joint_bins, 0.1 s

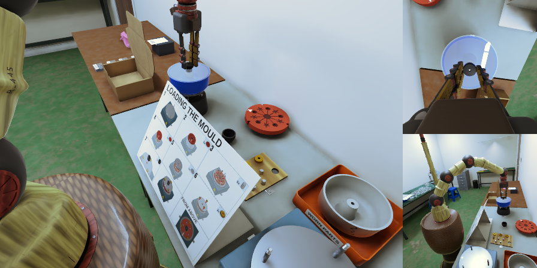R joints -31 39 18 64 0 59 121, 660 375 223, 0 0 -100, -100 0 0, 34. Torso joints 246. Base. Camera 141 -269 613, 49 54 -69, 74 -67 1

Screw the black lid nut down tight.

128 128 128 128 128 128 128 0 128 128 128 128
